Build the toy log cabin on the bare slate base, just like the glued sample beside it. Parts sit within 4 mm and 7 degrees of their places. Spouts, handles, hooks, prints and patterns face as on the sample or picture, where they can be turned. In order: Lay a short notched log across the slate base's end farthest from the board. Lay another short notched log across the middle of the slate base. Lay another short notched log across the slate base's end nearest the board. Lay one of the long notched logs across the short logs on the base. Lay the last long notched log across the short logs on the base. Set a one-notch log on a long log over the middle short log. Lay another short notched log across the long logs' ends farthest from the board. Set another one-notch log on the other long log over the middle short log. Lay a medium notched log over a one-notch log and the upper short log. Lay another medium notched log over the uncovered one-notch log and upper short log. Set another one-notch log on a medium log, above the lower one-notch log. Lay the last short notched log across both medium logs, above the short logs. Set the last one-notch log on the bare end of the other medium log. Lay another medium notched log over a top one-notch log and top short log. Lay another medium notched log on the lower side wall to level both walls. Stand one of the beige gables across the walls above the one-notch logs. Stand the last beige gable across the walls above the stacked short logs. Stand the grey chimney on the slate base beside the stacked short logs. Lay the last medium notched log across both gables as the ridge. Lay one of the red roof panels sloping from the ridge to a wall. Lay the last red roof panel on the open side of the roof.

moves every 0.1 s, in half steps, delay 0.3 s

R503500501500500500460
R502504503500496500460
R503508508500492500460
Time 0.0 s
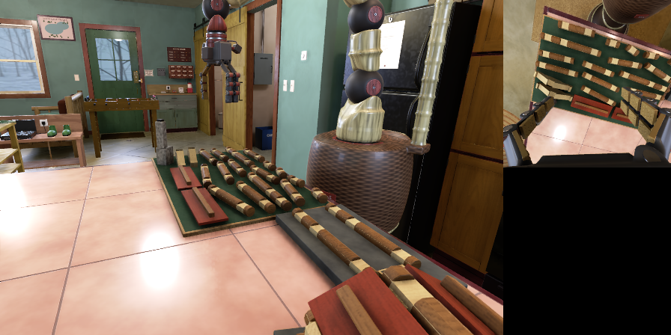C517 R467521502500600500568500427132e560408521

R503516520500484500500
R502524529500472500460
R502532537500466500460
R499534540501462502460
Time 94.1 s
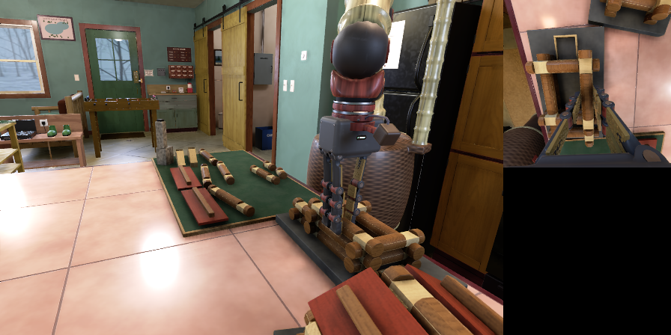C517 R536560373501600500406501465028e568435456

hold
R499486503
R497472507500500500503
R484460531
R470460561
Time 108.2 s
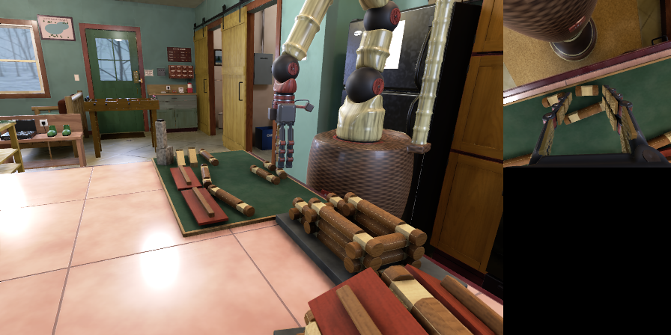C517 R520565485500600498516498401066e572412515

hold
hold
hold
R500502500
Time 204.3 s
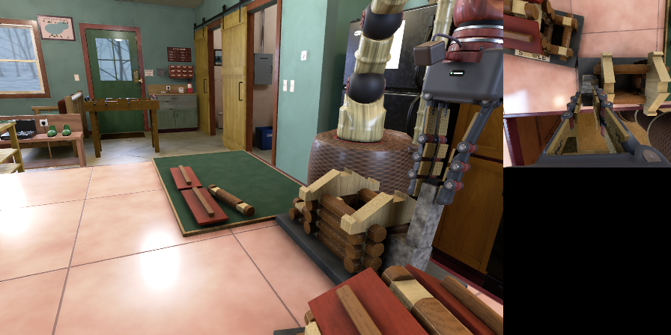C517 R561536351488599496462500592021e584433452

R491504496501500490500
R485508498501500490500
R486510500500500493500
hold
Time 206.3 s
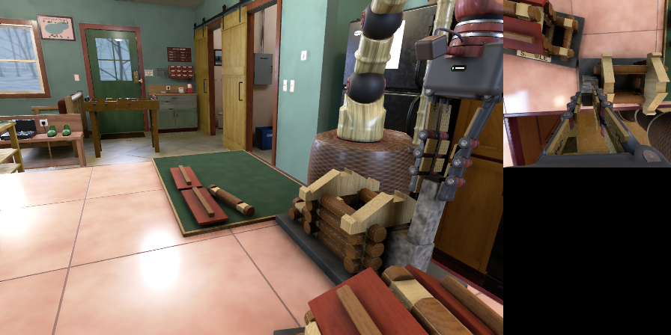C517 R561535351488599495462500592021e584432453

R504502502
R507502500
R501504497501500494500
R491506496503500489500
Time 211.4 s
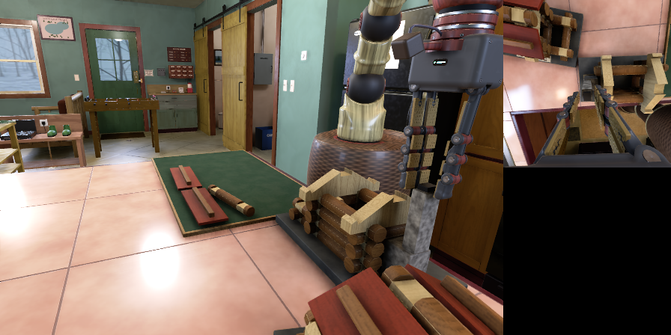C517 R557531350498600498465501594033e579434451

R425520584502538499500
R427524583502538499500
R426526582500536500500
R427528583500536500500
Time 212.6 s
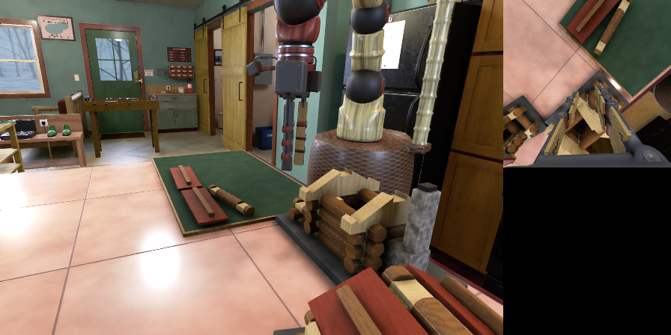C517 R513540397500600499539501592036e563422476

R432548576501534502500
R433550575501532502500
R437554570500530500500
R451552557500524500500
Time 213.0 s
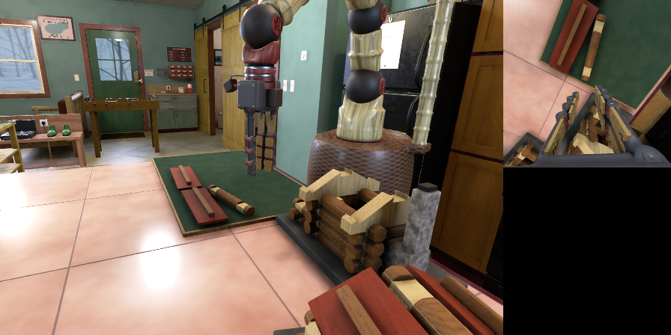C517 R498548413500600499561501579036e555424481

R463548542501518502500
R480536524501510502500
R494524509
R501514502
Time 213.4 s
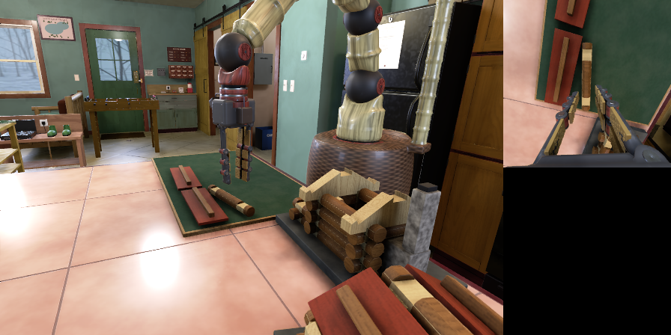C517 R484559427501600499577500564036e546428484

hold
R502502503
hold
R499502503
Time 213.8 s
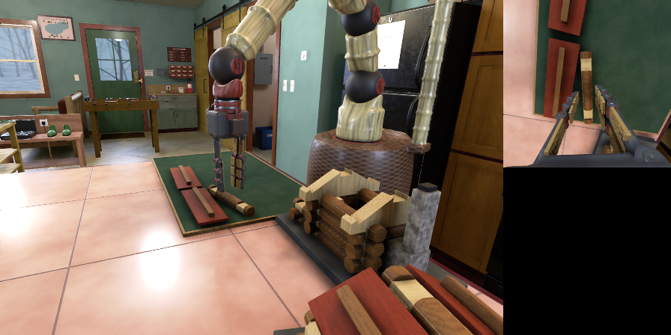C517 R481565430500600499580500561036e543431483

hold
hold
hold
hold
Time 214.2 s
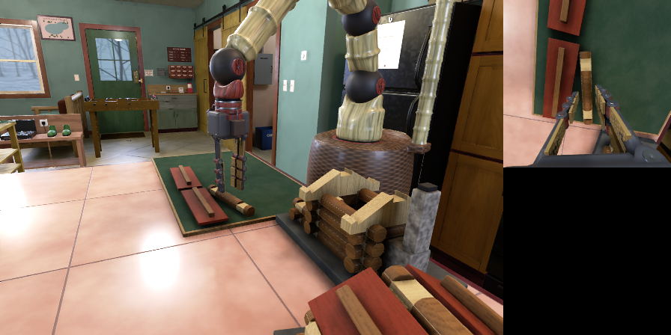C517 R482565430500600499579500561036e543431483

R501500502
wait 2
R501512502
R501524502
R502534503
R501538502498502501464
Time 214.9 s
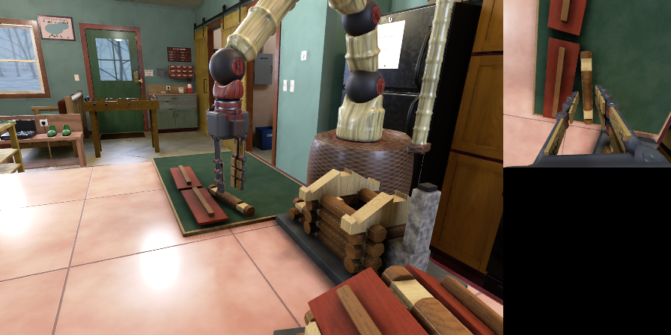C517 R481565429500600499579500561036e543431483

R502532503
R500518504500500500500
R500506504
hold
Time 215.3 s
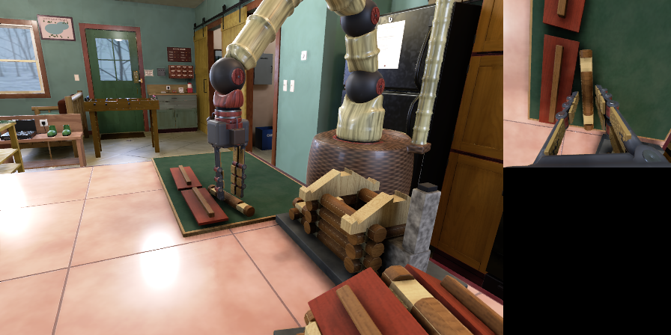C517 R482572429500600499580500560036e541434481

R501500502
hold
hold
R501486502
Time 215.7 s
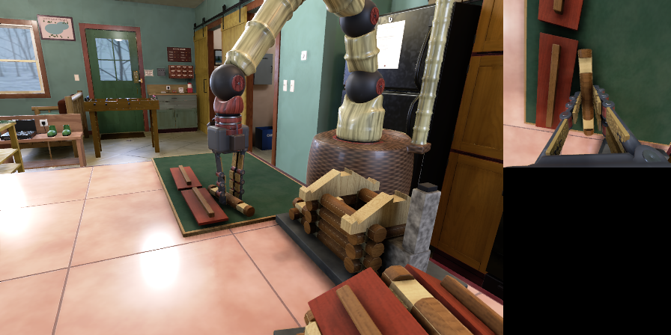C517 R481574430500600499580500560025e540435481

R503468501
R508440495
R519420488500502500500
R535414473500504500500
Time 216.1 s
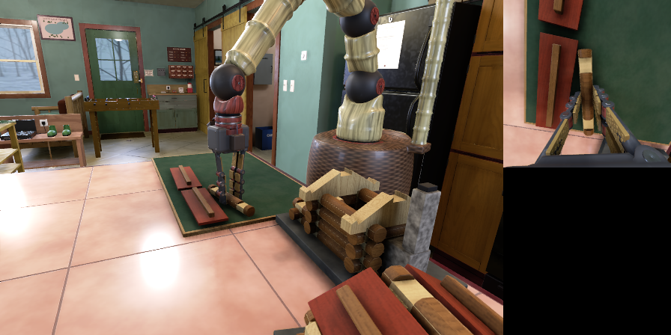C517 R482573429500600499580500560024e541435481

R553422460502506499500
R566434447502508499500
R572442441499510498500
R575450439499510498500
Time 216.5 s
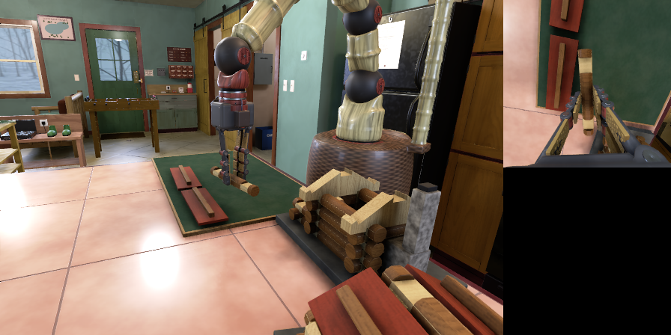C517 R485558426500600499581501559024e548427484

R576454441499510498500
R578458440499510498500
R578462437499510498500
R582466435499510498500
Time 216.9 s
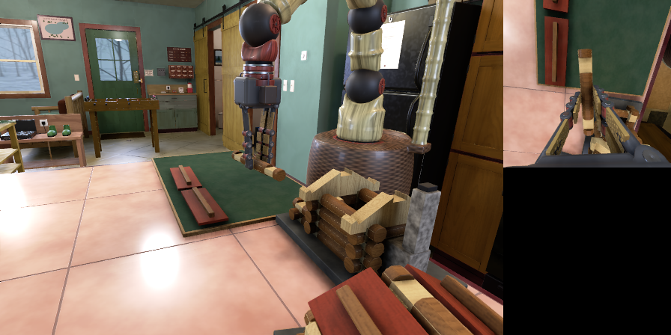C517 R500545414499600500584501554024e558421483

R583472436499510498500
R583476436499510498500
R582480435499510498500
R583488436499510498500
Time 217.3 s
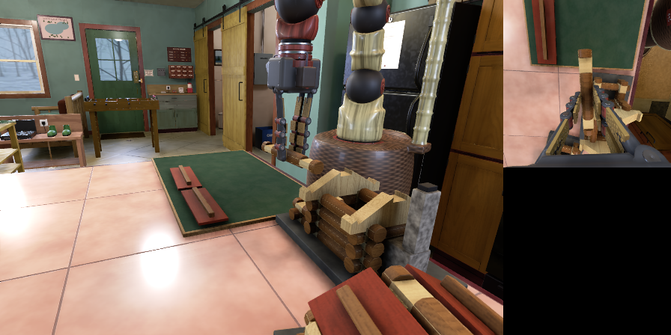C517 R518536400500600500588500547024e566419480

R580494439499510498500
R567506449499508498500
R551516461497506499500
R528522480497504499500
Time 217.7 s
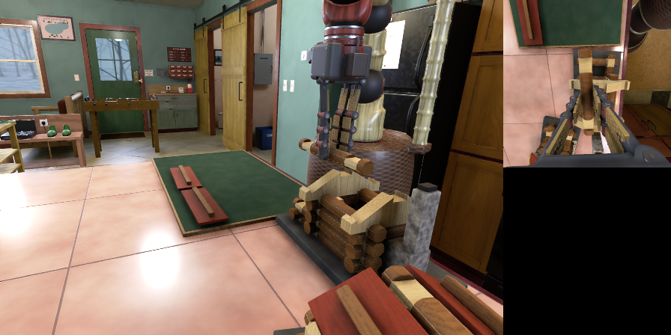C517 R535532386500600500591500540024e573420474

R510518496
R502512503
R499506503
hold
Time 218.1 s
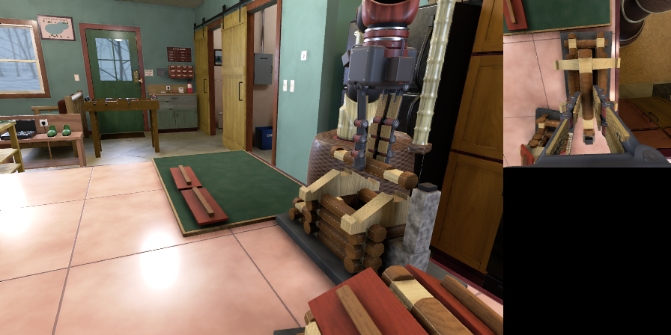C517 R547534377500600500593500536024e576422469

hold
hold
hold
hold
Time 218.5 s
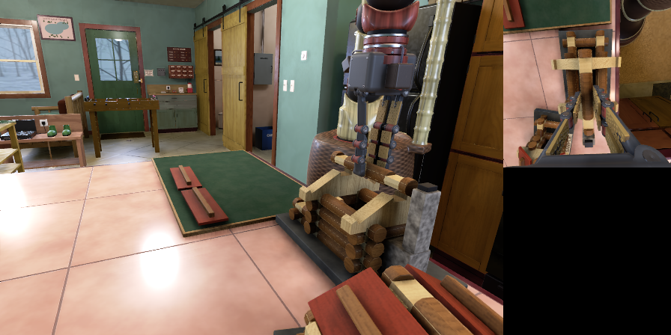C517 R547536377500600499593500536024e576423468

hold
R500500504
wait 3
R500506504
R500512504500502500500
R500520504
R499522503
R500520504
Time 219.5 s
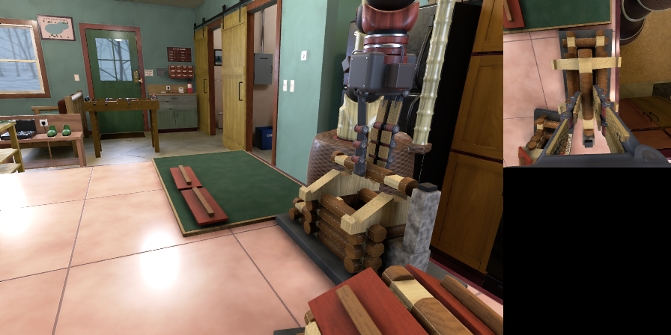C517 R547536377500600499593500536024e576423468

R500514504
R500508504500500500500
hold
hold
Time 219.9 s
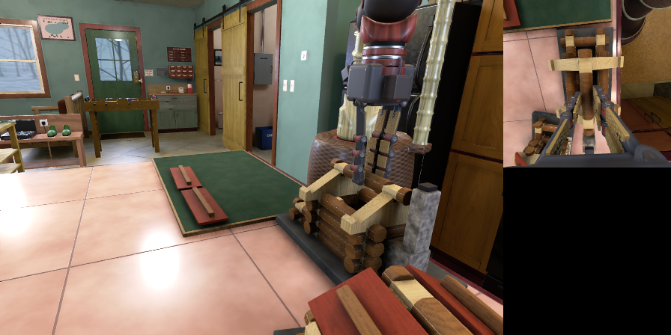C517 R547540377500600499594500535024e576424467

R499500503500500500512
hold
hold
hold
hold
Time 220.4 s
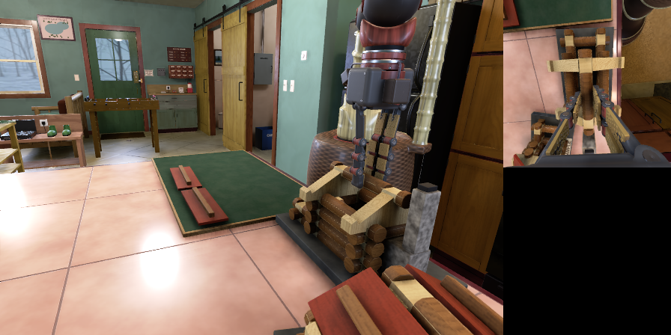C517 R547541377500600500594500535024e576425466

hold
hold
hold
R501484502
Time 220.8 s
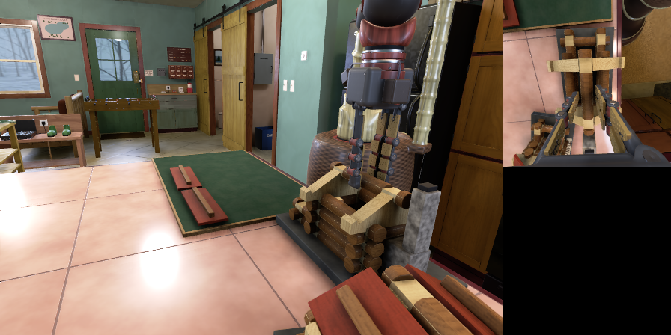C517 R547541377500600500594500535036e576425466

R496468505500500500490
R476454515
R452454532
R424472545500498500500
R407500555500498500500
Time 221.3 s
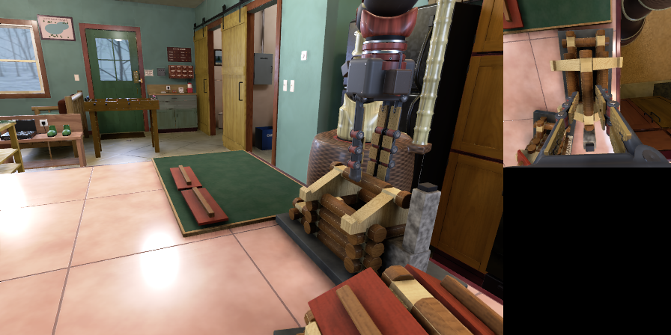C517 R546537377500600500594500535036e576424467

R402518559500498500500
R402524559
R405526559
R405530559499498503500
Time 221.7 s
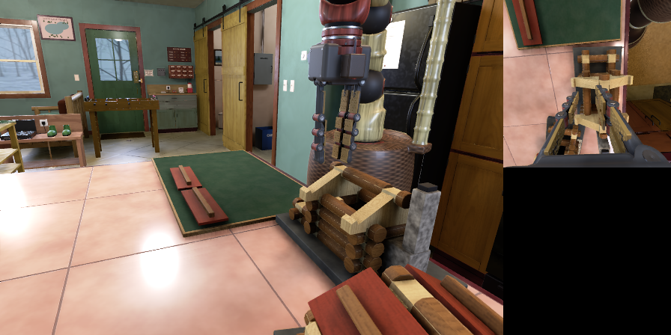C517 R529533386501600499593499536036e571421473

R405534559
R405536559501498502500
R406538557501498502500
R407542555
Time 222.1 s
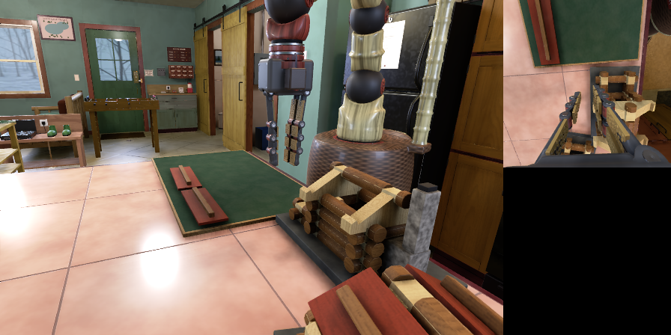C517 R509539398501600499593500537026e562422476

R410546556499498503500
R410546556
R413550554
R419554551501498502500
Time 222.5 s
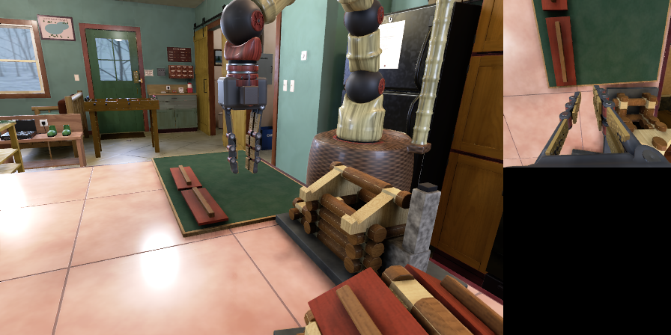C517 R489547410501600499592499538026e551427478

R433554540
R451552531
R476538518
R494524509
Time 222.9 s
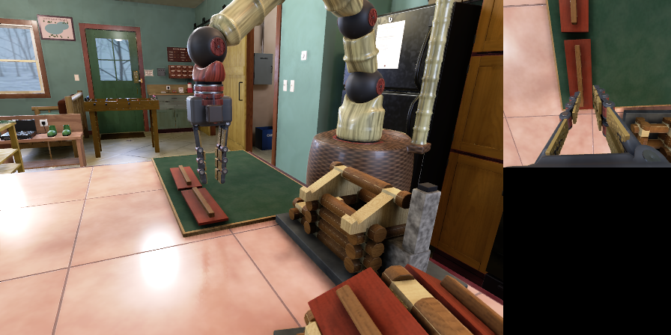C517 R470558420501600499592500540026e540434479

R501512502
R501508502
hold
R501502502
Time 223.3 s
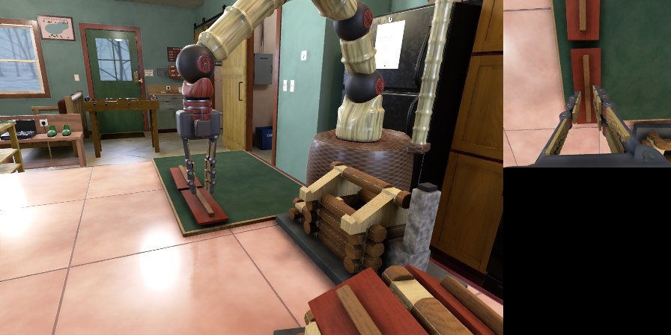C517 R465565423500600499592500540026e534439479

hold
hold
R501500502
hold
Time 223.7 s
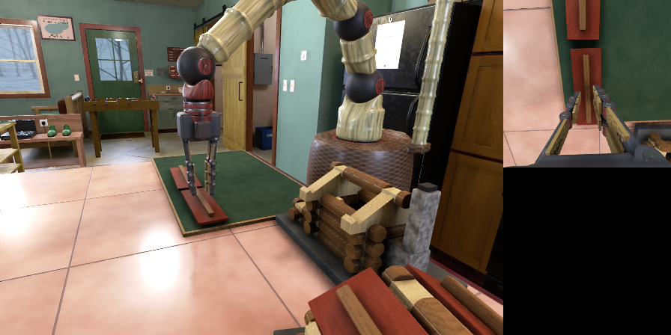C517 R465566423500600500592500540026e534439478

hold
R503502501
hold
R501500502
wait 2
R501510502
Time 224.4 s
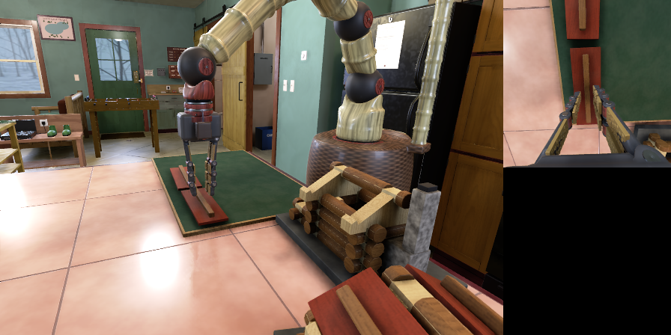C517 R465566423500600500592500540026e534439478

R501518502
R504526502
R501528502498500501474
R502522503
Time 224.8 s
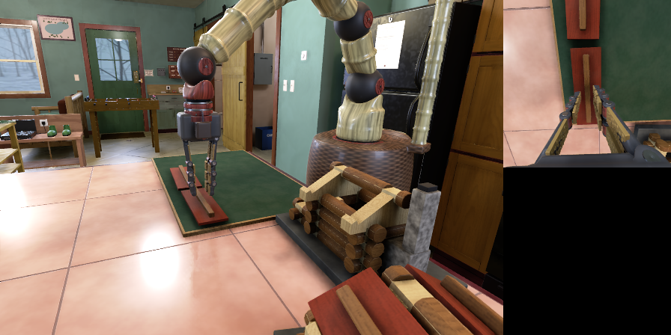C517 R465566423500600499592500540026e534439478

R502514503
hold
hold
hold
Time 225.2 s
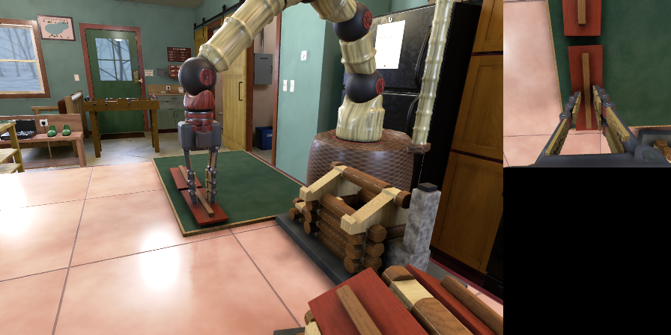C517 R465571423500600499592501540026e532442477

hold
hold
R503488498
R511470491501500497500
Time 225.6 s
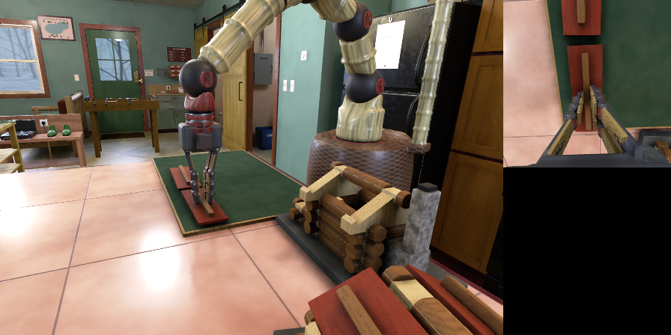C517 R465572423499600499592501540013e532442477

R529450475503500493500
R548438460505500490500
R563436446506502487500
R572440438507502484500
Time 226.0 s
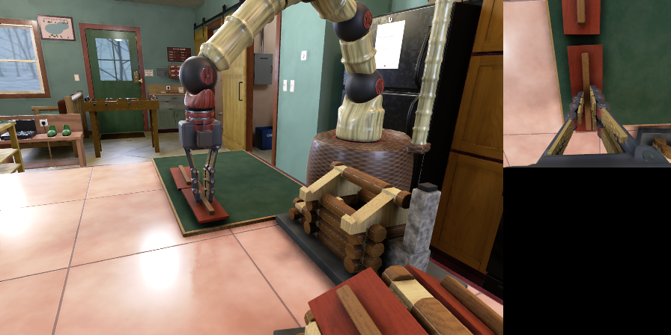C517 R466569422500600499592500540012e533441477

R577446435507502481500
R577450435507502481500
R579456434506502480500
R581456433506502480500
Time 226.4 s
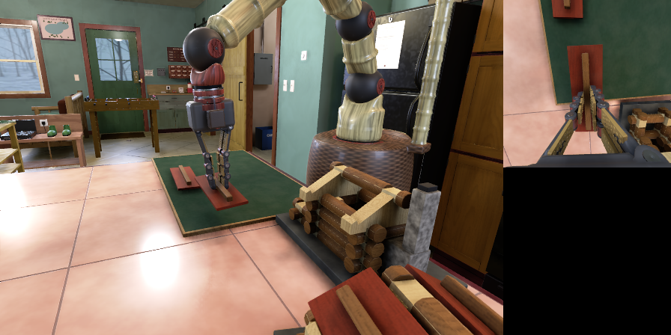C517 R478556411509600503592491539012e539437473

R582460435508502479500
R583462436507502481500
R586466434506502480500
R586468434506502480500
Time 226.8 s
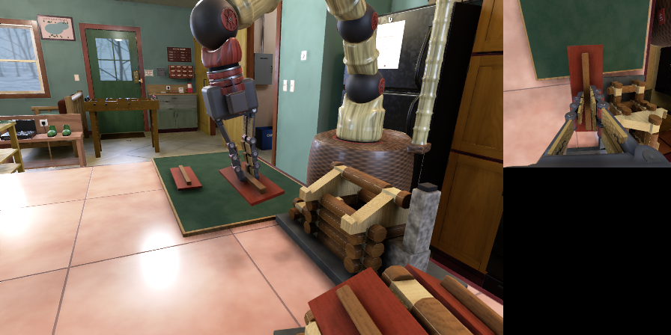C517 R495546397522597509590477537012e543439465

R586474437506502480500
R586482442507502481500
R579494453505502485500
R564504467503502486500
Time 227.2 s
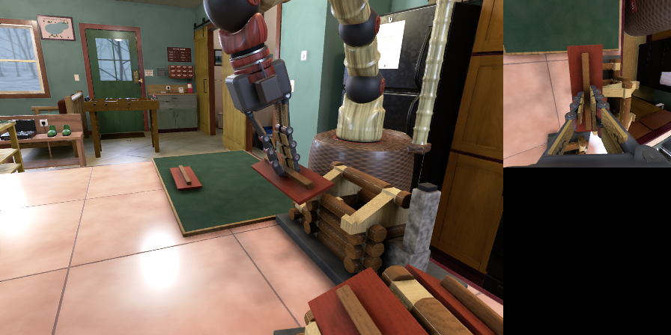C517 R513538382535593514586463534012e546443456

R541510486
R521514499
R508510505499500498500
R503506505
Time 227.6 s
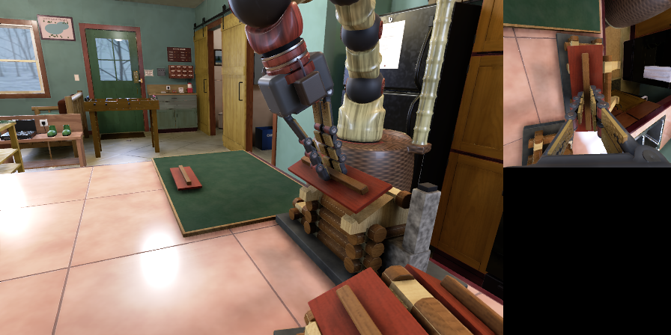C517 R529536371545588517582452531012e549449448

hold
hold
hold
hold
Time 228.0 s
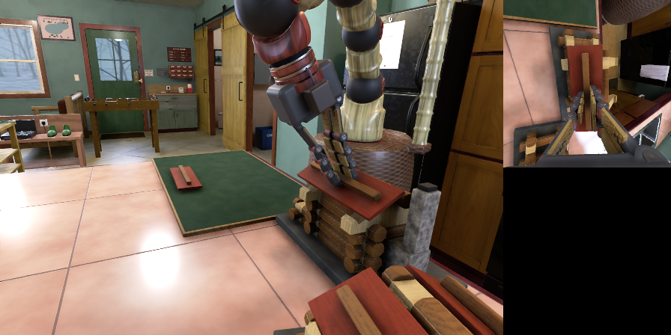C517 R532538371547587517581450531012e550450447

hold
hold
R500500504
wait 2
R501504506
R504508507
R507512507
R509514506
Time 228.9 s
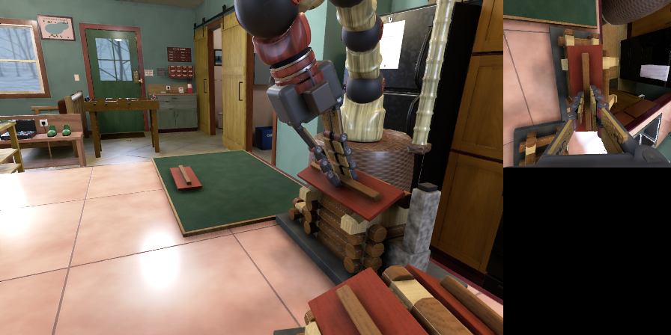C517 R532538371547587517581450531012e550450447

R506516506
R502514503
R500508504501500502500
hold
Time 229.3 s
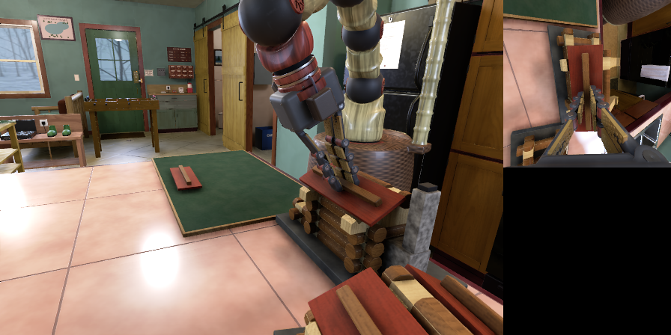C517 R533541371547587517581450531012e550450448

hold
hold
R500500504500498500511
hold
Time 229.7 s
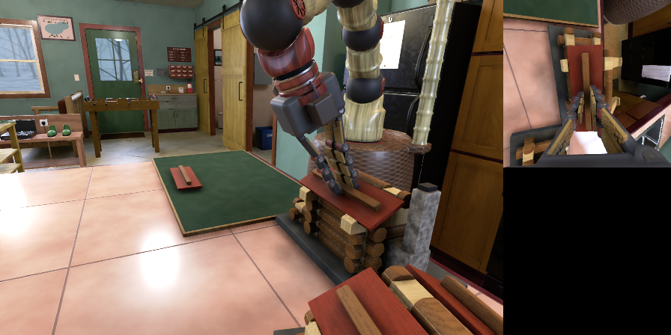C517 R533542372546587518581451531012e551450447

hold
hold
hold
hold
hold
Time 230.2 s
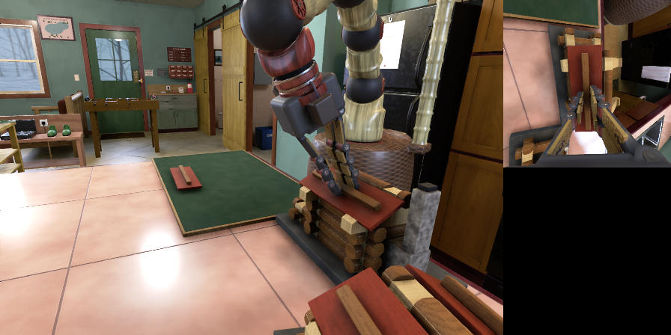C517 R533542372546587518581451531017e551450447

hold
R494486501
R482474502498500501503
R458468524498500504500
R437474551497500507500
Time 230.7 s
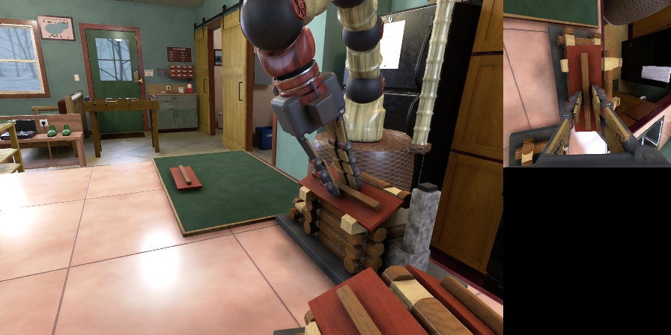C517 R533542372546587518581451531023e551450447

R423484574496500509500
R422496582496500512500
R425506587496500512500
R427510588496500512500
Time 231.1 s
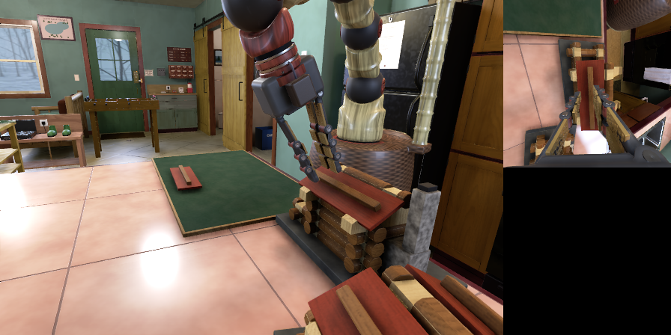C517 R523536378543589517583454532026e548447451

R427512590496498512500
R426512589496498512500
R427516590496500512500
R428518589497500514500
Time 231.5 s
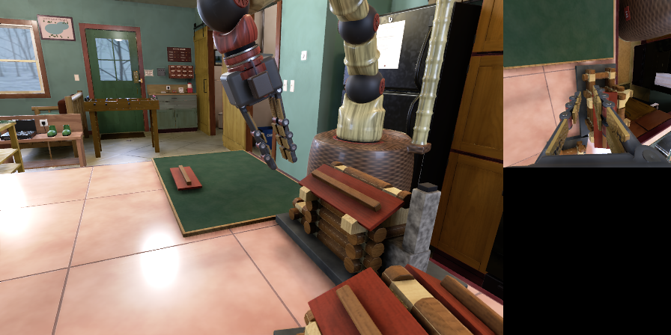C517 R507538396535593513586462533026e545439463

R428518589497500514500
R428520589496500512500
R430522591496500512500
R431524590496498512500
